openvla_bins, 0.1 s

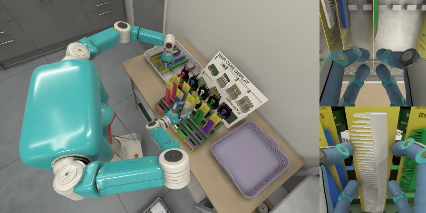R 139 15 854, 77 -46 43, 32 88 36, 62, tips 0 -38 123, 38 0 123, 0 37 123, -37 0 123. L 52 -307 1169, -4 47 88, 98 19 -6, 16, tips 0 15 123, 15 0 123, 0 -14 123, -15 0 123. Base. Camera 981, 4 -46 -89

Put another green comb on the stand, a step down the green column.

128 129 130 128 128 128 95 128 128 128 128 128 128 128 129 128 128 127 128 128 129 129 128 128 128 32 128 128 128 128 128 128 128 128 128 128 128 128 128 128 128
